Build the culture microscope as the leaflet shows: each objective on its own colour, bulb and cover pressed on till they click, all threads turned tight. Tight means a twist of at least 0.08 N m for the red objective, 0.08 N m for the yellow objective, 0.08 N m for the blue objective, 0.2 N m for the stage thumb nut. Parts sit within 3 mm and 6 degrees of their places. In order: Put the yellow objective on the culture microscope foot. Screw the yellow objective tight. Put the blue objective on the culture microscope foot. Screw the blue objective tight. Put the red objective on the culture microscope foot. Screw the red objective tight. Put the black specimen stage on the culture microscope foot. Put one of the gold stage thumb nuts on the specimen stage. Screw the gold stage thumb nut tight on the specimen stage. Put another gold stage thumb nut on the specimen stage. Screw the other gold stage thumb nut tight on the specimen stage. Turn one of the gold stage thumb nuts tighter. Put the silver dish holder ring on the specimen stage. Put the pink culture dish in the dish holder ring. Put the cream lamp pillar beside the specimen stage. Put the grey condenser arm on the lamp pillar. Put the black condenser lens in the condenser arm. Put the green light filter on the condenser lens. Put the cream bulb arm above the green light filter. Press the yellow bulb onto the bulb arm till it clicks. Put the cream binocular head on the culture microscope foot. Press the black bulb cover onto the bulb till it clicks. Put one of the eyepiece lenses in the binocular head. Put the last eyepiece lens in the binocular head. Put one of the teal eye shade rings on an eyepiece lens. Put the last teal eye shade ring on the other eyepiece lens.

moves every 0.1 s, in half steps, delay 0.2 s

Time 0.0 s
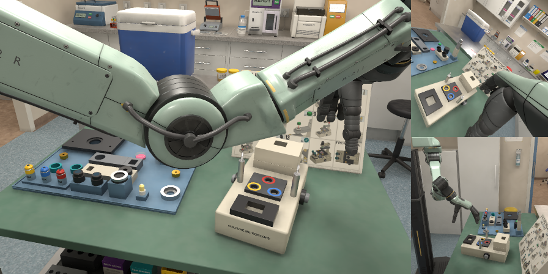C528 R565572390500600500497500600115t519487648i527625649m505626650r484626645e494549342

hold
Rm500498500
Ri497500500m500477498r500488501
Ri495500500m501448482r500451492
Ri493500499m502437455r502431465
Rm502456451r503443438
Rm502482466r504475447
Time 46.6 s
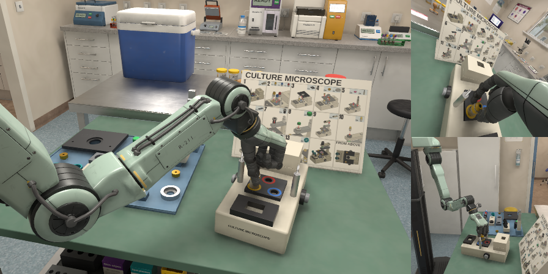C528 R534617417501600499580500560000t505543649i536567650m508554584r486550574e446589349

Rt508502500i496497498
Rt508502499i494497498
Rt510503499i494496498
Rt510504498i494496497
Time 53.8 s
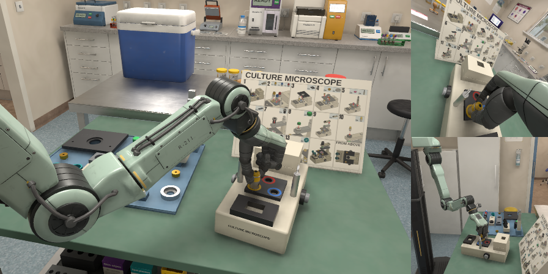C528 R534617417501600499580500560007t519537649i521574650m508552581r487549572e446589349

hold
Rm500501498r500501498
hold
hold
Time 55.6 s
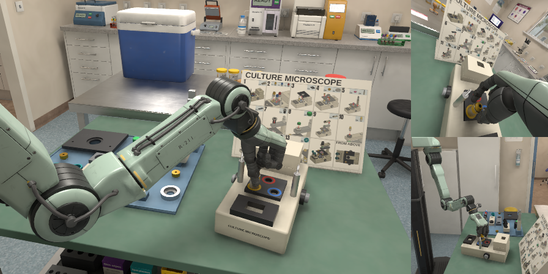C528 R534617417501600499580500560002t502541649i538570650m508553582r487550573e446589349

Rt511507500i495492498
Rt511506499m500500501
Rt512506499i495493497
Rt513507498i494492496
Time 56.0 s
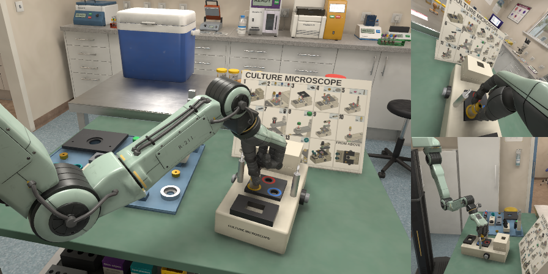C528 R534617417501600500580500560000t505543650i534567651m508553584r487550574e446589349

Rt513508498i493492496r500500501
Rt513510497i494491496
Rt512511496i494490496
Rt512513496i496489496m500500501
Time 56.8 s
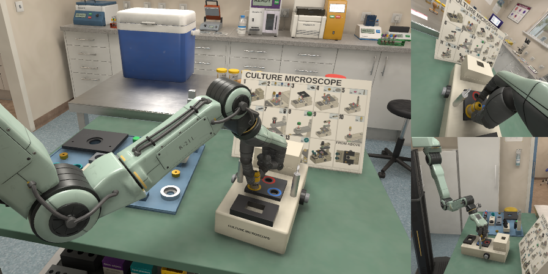C528 R534618417501600499580500560008t519536650i522573650m508553585r487550575e446589349

Rt496498500i504503500
Rt489501500i511499500
Rt484506500i515494500
Rt486509499i513492499
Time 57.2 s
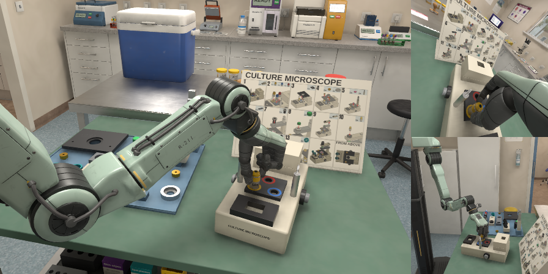C528 R534617417501600499580500560014t517533650i523578651m508553585r487550575e446589349

Rt495510499i505491499
Rt504511499i497490498
Rt510512499i493488497
Rt511507500
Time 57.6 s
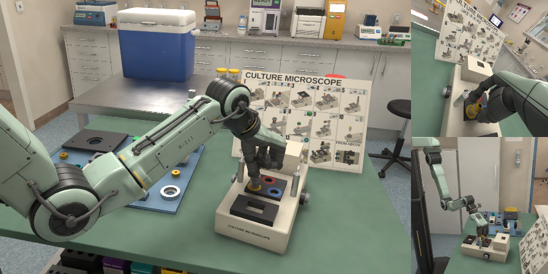C528 R534617417501600499580500560000t503542649i537569650m508553585r487550575e446589349

Ri495492498
Rt511506499i495493497
Rt512507498i494492496
Rt512508498i494492496
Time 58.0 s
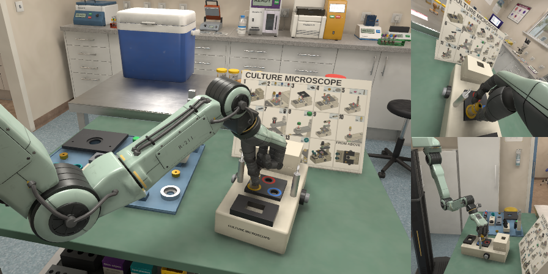C528 R534617417501600500580500560000t507542650i534568651m508553585r487550575e446589349

Rt512509497i493491496
Rt512511496i494491496
Rt512512496i495489496
Rt511513496
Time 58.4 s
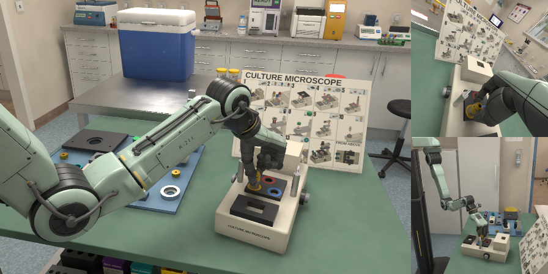C528 R534617417501600499580500560006t513538650i526572651m508553585r487550575e446589349

Rt506500500i497501500
Rt505498500i499504500
Rt504496500i499506500
Rt499497500i502504500
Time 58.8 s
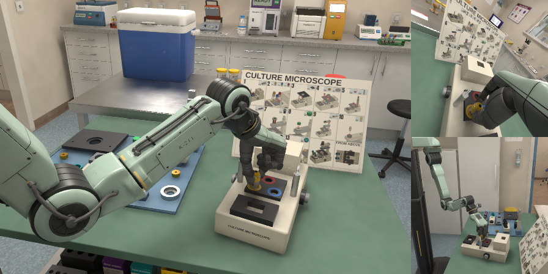C528 R534618417501600500580500560010t518535649i521574650m508553585r487550575e446589349

Rt491500500i508501500
Rt485505500i514495500
Rt484509500i514492500
Rt491509500i508491500
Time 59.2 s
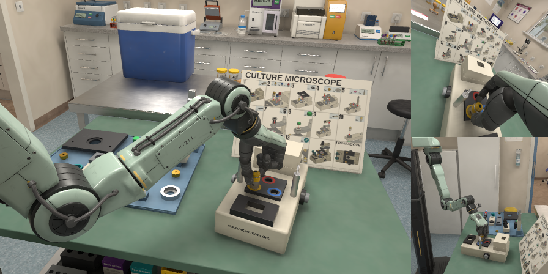C528 R534617417501600499580500560014t514533649i527578650m508553585r487550575e446589349

Rt501510499i500491499
Rt509512499i495488497
Rt510512498i493488496
Rt511507500i495492498
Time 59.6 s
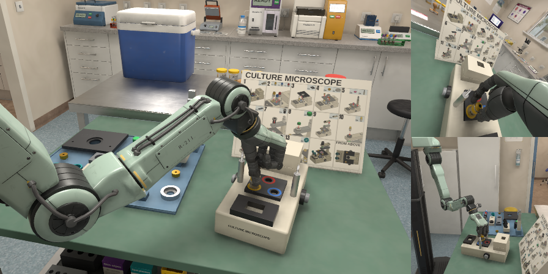C528 R534617417501600499580500560000t504543649i536567650m508553585r487550575e446589349

Rt511506499i495493497
Rt512506499i494493497
Rt513506498i493493496
Rt514507498i493493496
Rt516508497i494492496
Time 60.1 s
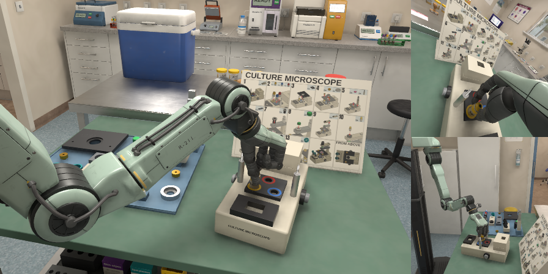C528 R534618417501600500580500560000t505543649i533568650m508553585r487550575e446589349

Rt516510498i494491497
Rt515511498
hold
Rt508496500i499504500
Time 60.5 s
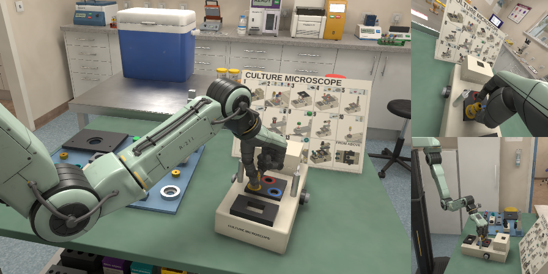C528 R534618417501600499580500560004t510539648i524572650m508553585r487550575e446589349

Rt508493500i499507500
Rt506493500
Rt496498500i505503500
Rt487503500i512498500
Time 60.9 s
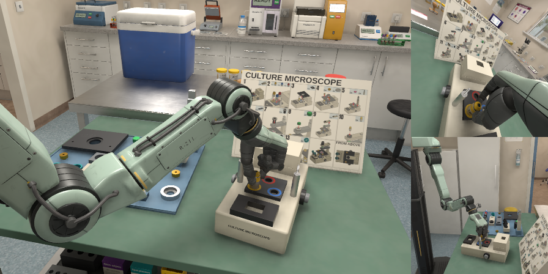C528 R534618417501600499580500560011t518535649i521575650m508553585r487550575e446589349

Rt484508500i515493500
Rt488509500i511491500
Rt497509500i504491499
Rt506511500i497489498
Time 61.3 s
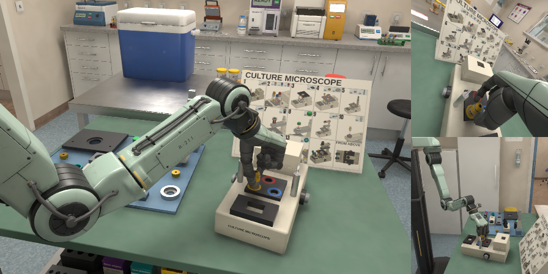C528 R534617417501600499580500560010t507536649i533576651m508553585r487550575e446589349

Rt510512499i493488497
Rt511506500i494492498
hold
Rt512506499i495493497
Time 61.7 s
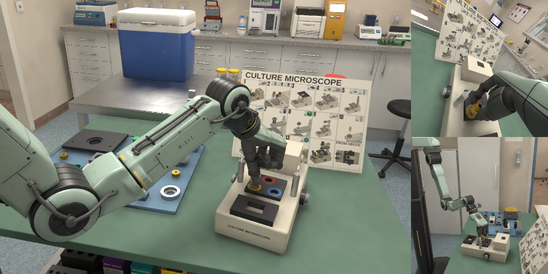C528 R534617417501600499580500560000t505544649i536566650m508553585r487550575e446589349

Rt513507498i494493496
Rt513507498i493493496
Rt514507498i493492496
Rt515508497i494491496
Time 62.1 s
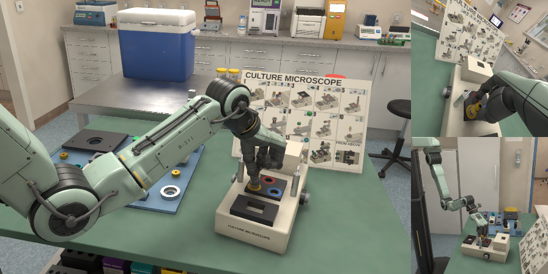C528 R534617417501600500580500560000t507543649i532569651m508553585r487550575e446589349

Rt515509497i496490496
hold
Rt509509498i500490497
Rt508502500i499497499
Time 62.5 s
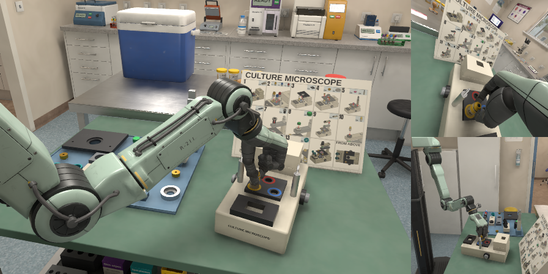C528 R535618416501600499580500560003t512540648i523572650m508553585r487550575e446589349

R492498506t508494501i498505500
Rt508492501i499507500
hold
R500500500t501498500
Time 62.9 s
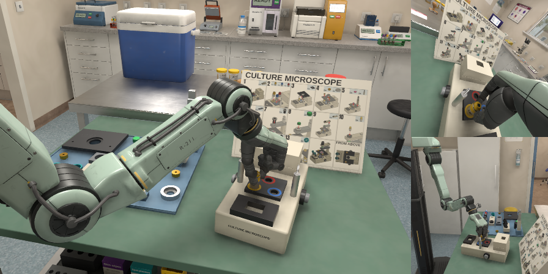C528 R534618417501600499580500560008t515537649i521574650m508553585r487550575e446589349

Rt499500500i501501500
hold
Rt500501500i499500500m500500501
Ri499501500m500500503r500499503
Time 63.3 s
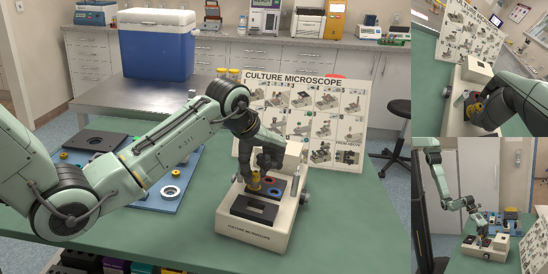C528 R534618417501600499580500560015t520532649i521579650m508553585r487550575e446589349

Rr500499504
R500498500m499500502
R500480500m499500502
R498460501t500499500i500501500r500500501
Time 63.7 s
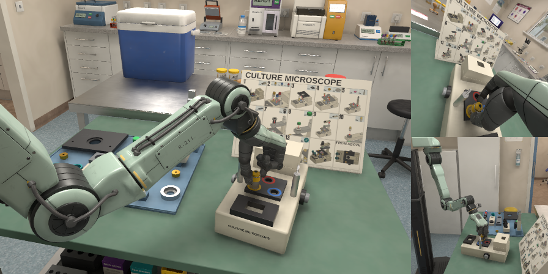C528 R534618417501600499580500560015t520533649i521580650m508553587r487549578e446589349

R489436501500498500500t500495500i499504500
R475420504498494501500t500493500i499506500
R446426508500488500500
R416448513501482502500m500499500
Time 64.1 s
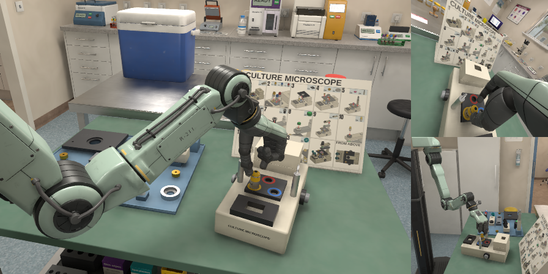C528 R533609417501600500580500560017t520531649i521581650m508553589r487549580e447588350

R397476516499478503500
R391492517498476501500
R389506518498476501500
R389516518499476503500
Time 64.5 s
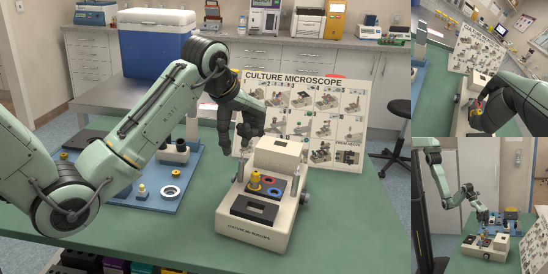C528 R517598420501600500572499569024t520526649i520586650m508552589r487549580e443589351

R389520516499476503500
R390522515501476502500
R391524517501476502500
R393524516499476503500
